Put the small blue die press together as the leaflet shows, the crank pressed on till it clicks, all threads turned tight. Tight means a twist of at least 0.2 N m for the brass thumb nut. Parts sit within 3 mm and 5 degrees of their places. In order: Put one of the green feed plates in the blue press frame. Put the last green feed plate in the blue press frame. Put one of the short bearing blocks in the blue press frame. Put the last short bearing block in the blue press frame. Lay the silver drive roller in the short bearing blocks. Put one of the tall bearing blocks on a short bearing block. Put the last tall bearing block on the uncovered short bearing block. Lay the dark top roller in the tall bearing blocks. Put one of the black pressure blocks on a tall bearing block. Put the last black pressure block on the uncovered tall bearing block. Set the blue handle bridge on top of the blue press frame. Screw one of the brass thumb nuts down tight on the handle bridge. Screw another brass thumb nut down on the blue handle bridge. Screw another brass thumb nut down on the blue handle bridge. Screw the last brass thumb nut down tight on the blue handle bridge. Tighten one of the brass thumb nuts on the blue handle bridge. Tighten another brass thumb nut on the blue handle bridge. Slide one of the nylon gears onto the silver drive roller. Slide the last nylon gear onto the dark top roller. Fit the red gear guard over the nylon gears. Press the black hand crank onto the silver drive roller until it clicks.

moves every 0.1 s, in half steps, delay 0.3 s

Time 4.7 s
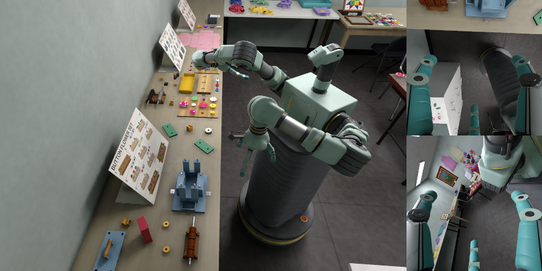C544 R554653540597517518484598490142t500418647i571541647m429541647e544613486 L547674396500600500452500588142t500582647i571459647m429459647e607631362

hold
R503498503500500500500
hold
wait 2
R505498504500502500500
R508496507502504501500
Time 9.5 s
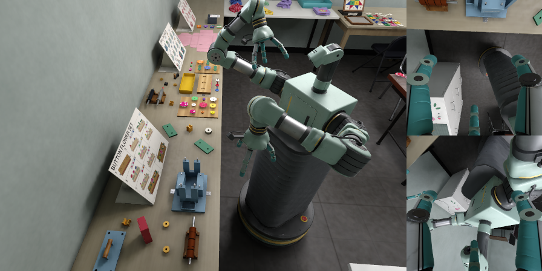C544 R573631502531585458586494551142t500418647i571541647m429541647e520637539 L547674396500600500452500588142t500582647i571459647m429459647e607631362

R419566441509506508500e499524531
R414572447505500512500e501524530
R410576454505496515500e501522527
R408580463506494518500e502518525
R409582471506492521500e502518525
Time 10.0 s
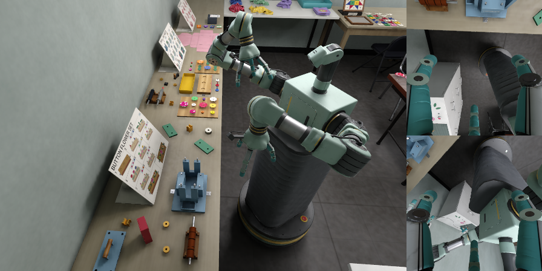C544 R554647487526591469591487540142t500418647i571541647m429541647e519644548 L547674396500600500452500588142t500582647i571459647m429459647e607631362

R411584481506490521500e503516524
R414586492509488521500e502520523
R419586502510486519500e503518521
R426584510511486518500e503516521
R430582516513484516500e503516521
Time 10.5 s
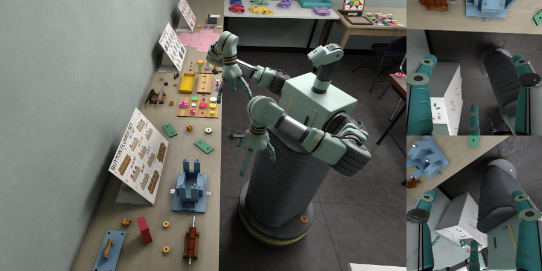C544 R535664481517595475589496545142t500418647i571541647m429541647e520647553 L547674396500600500452500588142t500582647i571459647m429459647e607631362

R436578522511484515500e503516518
R444574525512484513500e503516515
R451568529514486512500e502514513
R457564529512486510500e502512513
R462558528511488509500e502510510
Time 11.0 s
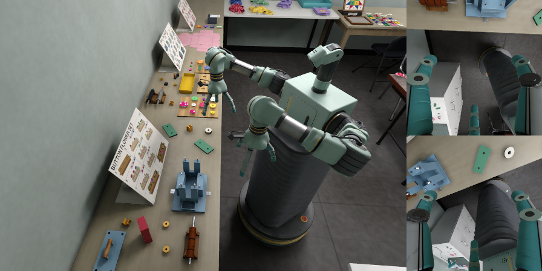C544 R517685485507599486582502557142t500418647i571541647m429541647e521652559 L547674396500600500452500588142t500582647i571459647m429459647e607631362

R470552529510488506500
R474546527510488506500
R478538526509490505500
R482532521509492505500
R487524518507494504500
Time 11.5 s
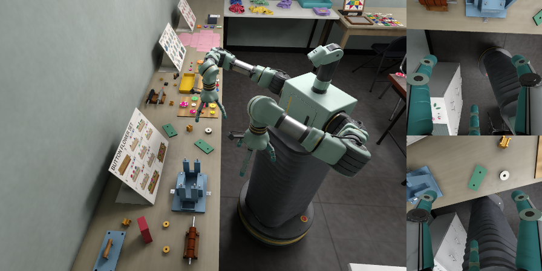C544 R508699492502600495576501565142t500418647i571541647m429541647e521654562 L547674396500600500452500588142t500582647i571459647m429459647e607631362

R492516512506494502500
R498510509
hold
R502500501
hold
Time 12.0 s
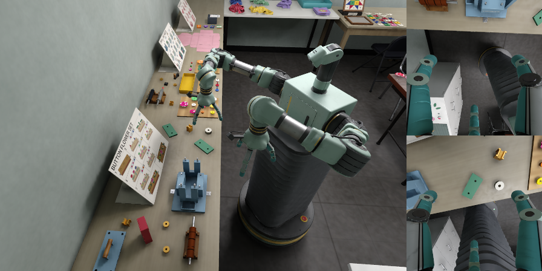C544 R504705496500600500572500569142t500418647i571541647m429541647e522656563 L547674396500600500452500588142t500582647i571459647m429459647e607631362

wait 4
R506494500
R507494498
R507494498
hold
hold
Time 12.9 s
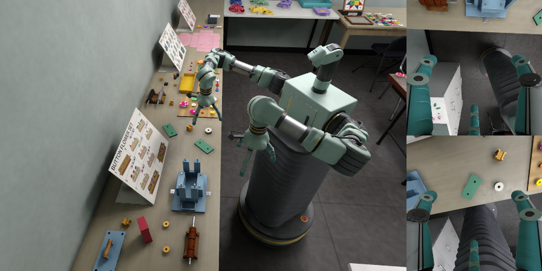C544 R504705496500600500572500569142t500418647i571541647m429541647e522656563 L547674396500600500452500588142t500582647i571459647m429459647e607631362

hold
R503492500t500507500i494496500m506496500 Lt500492500i493504500m507504500
R503494500t500512500i490494500m510494500 Lt500488500i489506500m511506500
R501528498t500511500i490494500m510494500 Lt500489500i490506500m510506500
R503572497t500509499i491495499m509495499e494532500 Lt500491500i491505500m509505500
R503608497t500506500i491495500m509495500 Lt500494500i490506500m510506500
R503618497t500505500i490495500m510495500 Lt500495500i490506500m510506500
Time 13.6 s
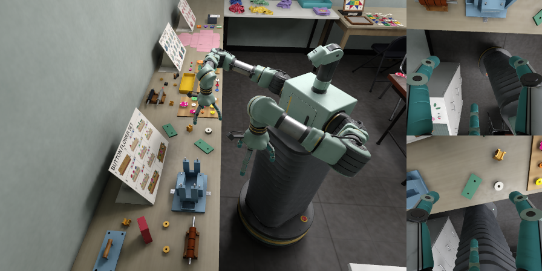C544 R504704496500600500572500569130t500427647i563536647m437536647e522656563 L547674396500600500452500588129t500573647i563464647m437464647e607631362

R501622498t500506500i491495500m509495500 Lt500495500i491505500m509505500
R501620498t500507500i496498500m504498500 Lt500493500i490506500m510506500
R504612498t500508500i497498500m503498500 Lt500492500i490506500m510506500
R503598497t500500501i496498500m504497500 Lt500492500i490506500m510506500
R503572497t500510500i480489498m520489498 Lt500492500i490506500m510506500
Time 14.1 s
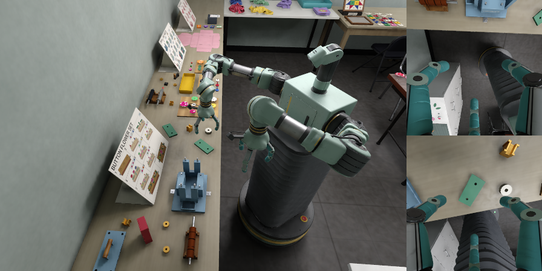C544 R504729495501600500572499569103t500437647i550529647m450529647e520669563 L547674396500600500452500588102t500563647i550471647m450471647e607631362

R503548500t500502500i499499500m501500500 Lt500492500i496502500m504502500
R503522500i500499500m501500500 Lt500491500i495503500m505503500
R503508500t500499499i510505500m490505500 Lt500490500
Lt500497499i495503499m505503499
Rm496502500 Lt500487497i481511494m519511494
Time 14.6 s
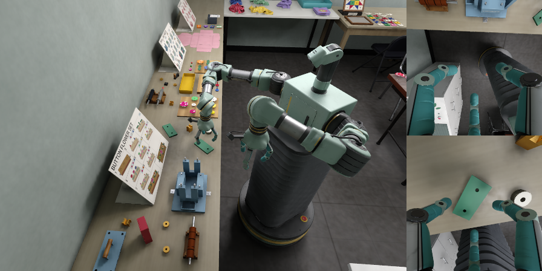C544 R504747495500600500572500569082t500446647i540523647m460523647e520677563 L547674396500600500452500588075t500551647i537479647m463479647e607631362

Lt500498500i498501500m502501500
Lt500487498i489506497m511506497
Lt500502501i510494502m490494502
L506496500
Li509495502m491495502
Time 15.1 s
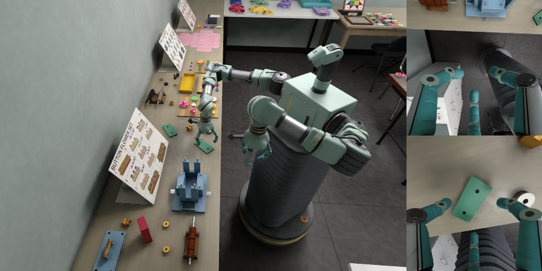C544 R504748495500600500572500569094t500445646i548527646m452527647e520677563 L547674396500600500452500588050t500539646i526485645m474485645e607631362

hold
L506496500
hold
hold
hold
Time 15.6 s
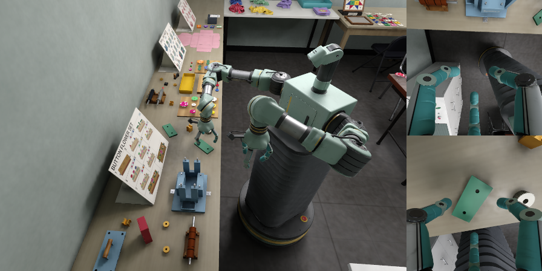C544 R504748495500600500572500569094t500445646i548527646m452527647e520677563 L547674396500600500452500588063t500540646i534480647m466480647e607631362

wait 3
R502518501
R500538500
R502552501
R503550500
R503538500500498503500
R503526500
hold
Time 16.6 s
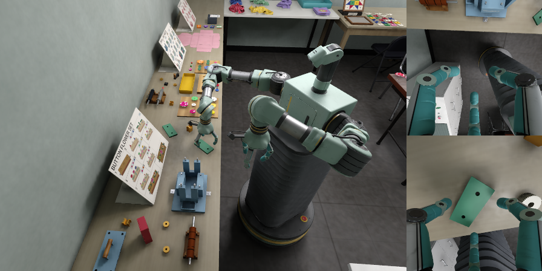C544 R504754495500600500572500569094t500445646i548527646m452527647e520681562 L547674396500600500452500588063t500540646i534480647m466480647e607631362

R503502500500500500500
hold
hold
Rt500505500i496498500m504498500
Rt500506500i495497500
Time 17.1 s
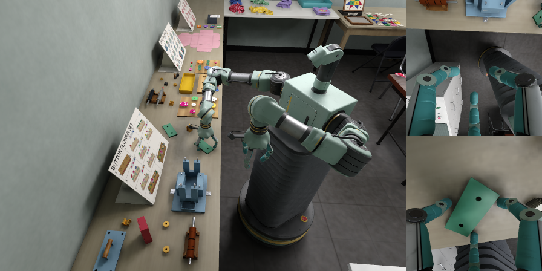C544 R504759495500600500572500570094t500445646i548527646m452527647e520683561 L548674396500600500452500588063t500540646i534480647m466480647e607631362

Rm504498500
Rt500505500i495498500m504497500
Rt500505500i495498500m504497500
Ri495498500m504497500
Rt500505500i496497500m504498500
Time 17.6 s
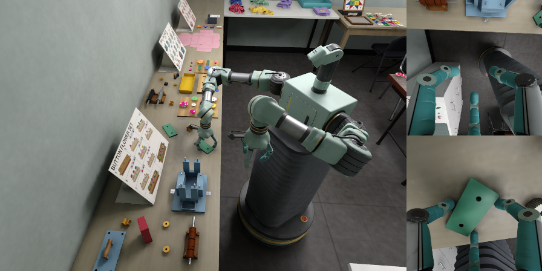C544 R504759495500600500572500570084t500451646i543525646m456526647e520683561 L547674396500600500452500588063t500540646i534480647m466480647e607631362

Rt500499500i496497500m501500500
Ri496497500
Rm499500500
Rt500502500i499498500m502498500
Rt500508499i494496499m508495499
Rt500512499i489493498m514492498
Rt500513498i487491497m514492497
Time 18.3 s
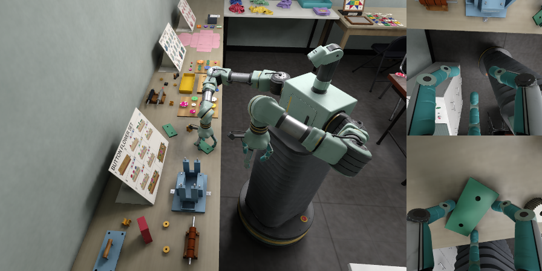C544 R504759495500600500572500569076t500452646i537522646m459524647e520683561 L548674396500600500452500588063t500540646i534480647m466480647e607631362

Rt500515498i487490497m511491498
Ri489491497m511491497
hold
hold
hold
R502480501
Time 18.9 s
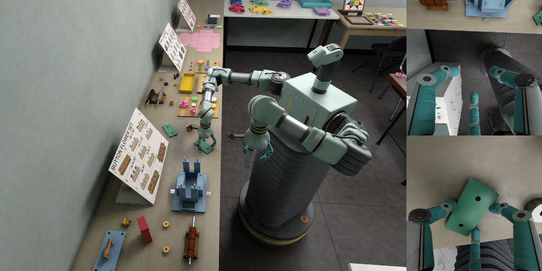C544 R504759495500600500572500570064t500455647i530522646m469522646e520683561 L548674396500600500452500588063t500540646i534480647m466480647e607631362

R502458501
R501436498
R503422500
R504412498t500515497i491490497m508491497
R503408500
R503422500
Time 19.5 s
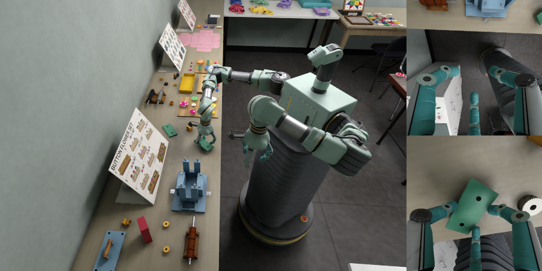C544 R504750495500600500572500569059t500456647i527521645m473521645e520678562 L547674396500600500452500588063t500540646i534480647m466480647e607631362

R503444500i494488497m505492498
R503470500
hold
hold
Ri495486496m503492498
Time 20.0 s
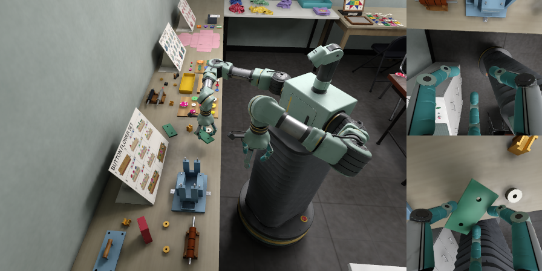C544 R504736495500600500572500569057t500456647i526522645m475520645e520672563 L548674396500600500452500588063t500540646i534480647m466480647e607631362

hold
hold
B502493505
B506481512
Rt500516497i495485497m502492499 B511468521
B515458528
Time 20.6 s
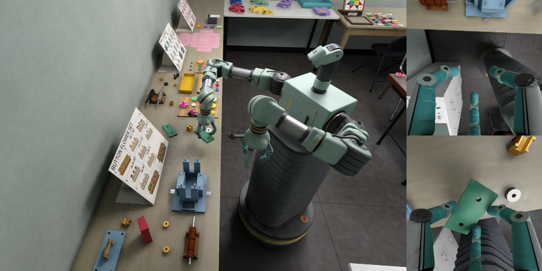C544 R504736495500600500572500570057t500456647i526521645m475520645e519671564 L548674396500600500452500588063t500540646i534480647m466480647e607631363

B519449533
B521444536
B521443538
B519446536
Ri496484496m501492499 B517452532
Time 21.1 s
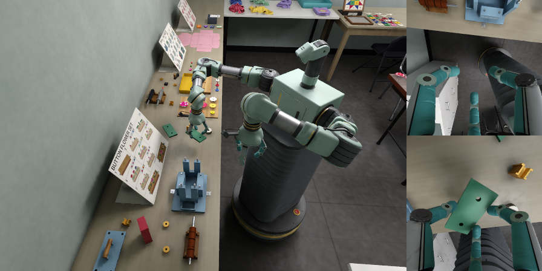C544 R487736497500600500565500576057t500456647i526521646m475520645e493671566 L539674402500600500444500583063t500540646i534480647m466480647e601631376

B514461526
B510472519
Rm499493499 B505485510
hold
L510498498
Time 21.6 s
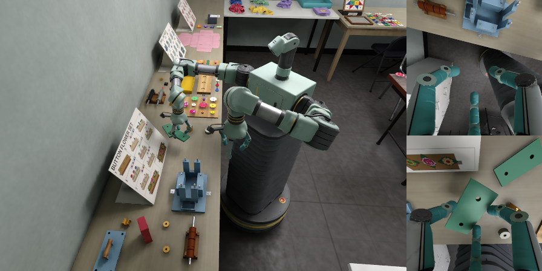C544 R465736497500600500556500583057t500456647i527520646m476520645e466671566 L528674409501600500435500576063t500540646i534480647m466480647e595631388

hold
hold
hold
hold
hold
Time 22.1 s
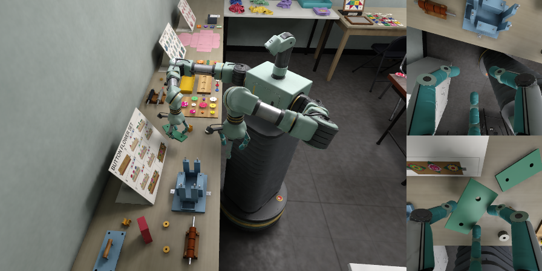C544 R464735496499600500555500584057t500456647i527520646m476520645e465671566 L529674409500600500434500575063t500540646i534480647m466480647e594631389

Rm498492499
hold
hold
hold
R503494500 L503498500
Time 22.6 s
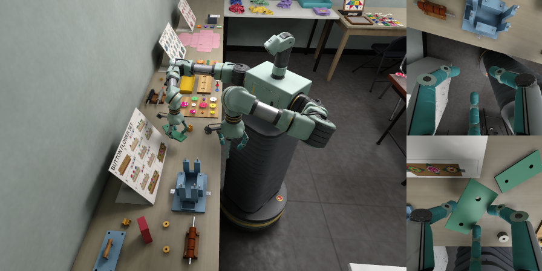C544 R464736496500600500555500584057t500456647i527520646m475520645e464671566 L528674409500600500434500575063t500540646i534480647m466480647e594631389

R505476494500502500500 L510492495
R512454484500506500500 L519494490
R526444451500518500500 L537526479
R541444419500530500500i495485496m498492500 L552568468
R551450396500540500500 L559602459
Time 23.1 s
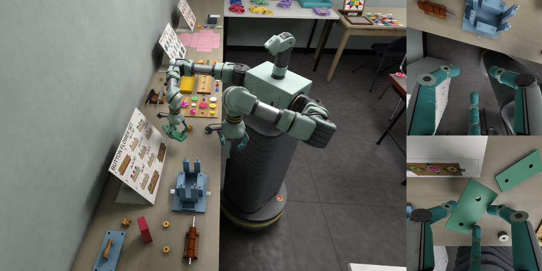C544 R464734496500600500555500583057t500456647i527520646m475520645e464670565 L528673409500600500434500575063t500540646i534480647m466480647e595631389

R554450385500544500500 L561612457
R556450387500544500500 L560608462
R556450390500544500500 L554596468
R556450392500544500500 L544572477
R554450391499544502500 L529548485
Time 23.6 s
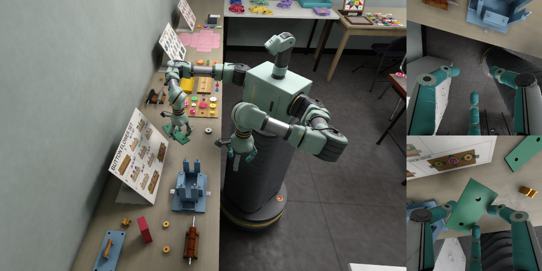C544 R473723476500600500575500566058t500456647i527520646m474520646e463666543 L539691401500600500434500575063t500540646i534480647m466480647e607644379

R553450390499542502500 L515524495
R553450390499542502500
R554452391498544499500 L502500501
R554454391497544500500
R552464394499542502500
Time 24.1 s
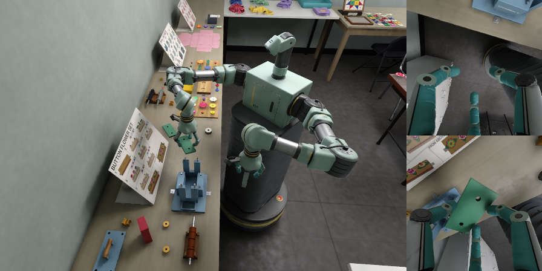C544 R484713454500600500591500541058t500456647i527520646m474520646e466661521 L546704397500600500434500575063t500540646i534480647m466480647e613651376

R551482398499540502500
R545512414500534500500
R535538432498528499500
R522556456497518500500
R511564475497512500500
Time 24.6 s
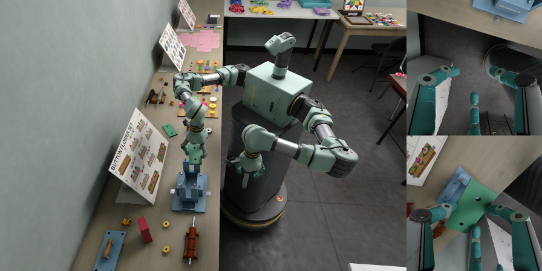C544 R496705427500600501600500506058t500456647i527520646m474520646e481657493 L547705396500600500434500575063t500540646i534480647m466480647e614652376

R506564490
R503562497
R504558501
R503558503
R502556504
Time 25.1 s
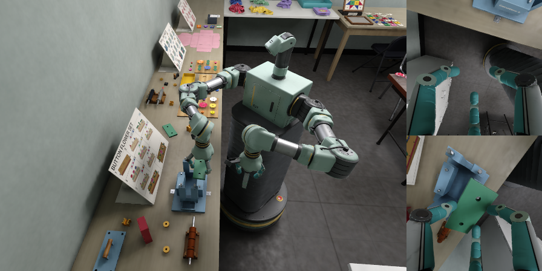C544 R500718418500600500600500494058t500456647i527520646m474520646e485667487 L546705396500600500434500575063t500540646i534480647m466480647e613652376

R499554504
R499548504e504542495
R500538503e504536498
R500522503e505524494
hold
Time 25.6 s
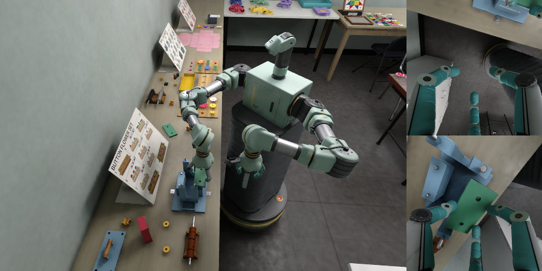C544 R501731418500600500600500494058t500456647i527520646m474520646e484676487 L547705396500600500434500575063t500540646i534480647m466480647e614652376

hold
hold
hold
hold
hold
R498496506 L499496504
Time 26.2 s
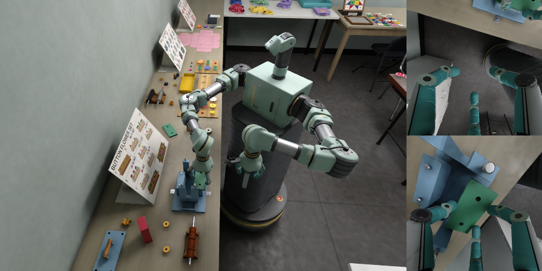C544 R501736418500600500600500494058t500456647i527520646m474520646e484679487 L546705396500600500434500575063t500540646i534480647m466480647e614652376

L498496506
hold
R500498506
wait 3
R500496503
hold
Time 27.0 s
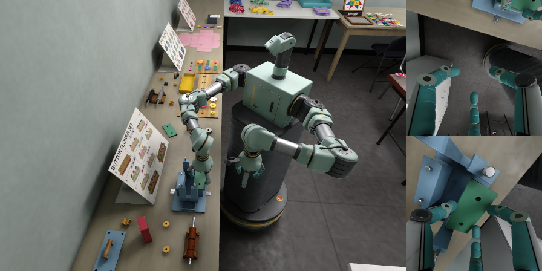C544 R500736419500600500600500494058t500456647i527520646m474520646e484679488 L546704397500600500434500575063t500540646i534480647m466480647e613652376

hold
R499494502498500490500
R496494502494500482500
R495494503493500478500
R496496505493500481500t501516497m499491499
R497502503
R500508503
R502512501
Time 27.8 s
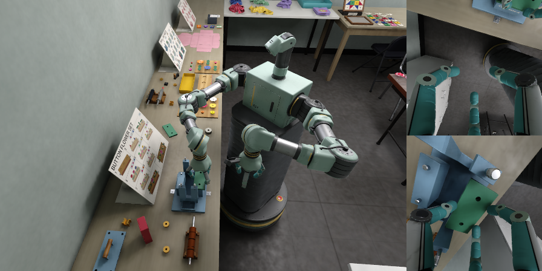C544 R500735418510599497599490494058t500456647i527520646m474520646e482681490 L546704397500600500434500575063t500540646i534480647m466480647e613652376

R503512503
R500510503500500500500
R500508503
hold
R500500503
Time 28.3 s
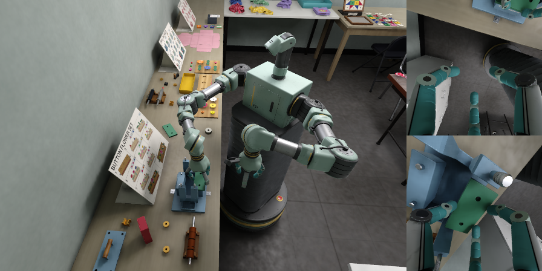C544 R500737418513599496599486494058t500455647i527520646m474520646e482683491 L546704397500600500434500575063t500540646i534480647m466480647e613652376

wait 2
Rt500508499i496494498m500496499
Rt500499500i499500500m499500500
Rt500498500i501501500m499501500
Rt500497500i503501500m497501500
Rt500496500i504502500m496502500
Rt500493500i513505501m488505501
Rt500490500i520507501m483507501
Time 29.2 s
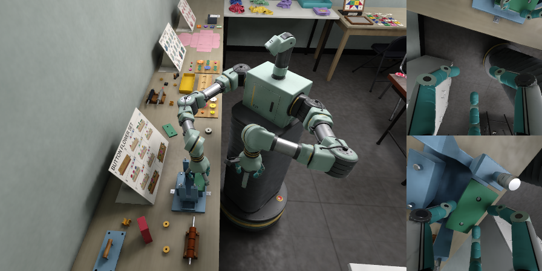C544 R500739418513599496599486495060t500454647i527521646m473520646e482684490 L546704397500600500434500575063t500540646i534480647m466480647e613652376

Rt500494500i516505501
Rt500499500i509502500m490503500
hold
hold
Ri501500500
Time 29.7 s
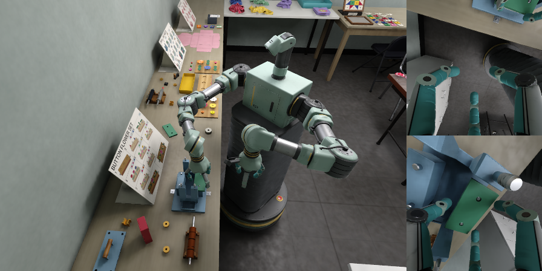C544 R500739418513599496599486494090t500444647i545528647m456527647e482684490 L546704397500600500434500575063t500540646i534480647m466480647e613652376

R502496504
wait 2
R500496503
R500484503
R500462503
R500432503
R500402503
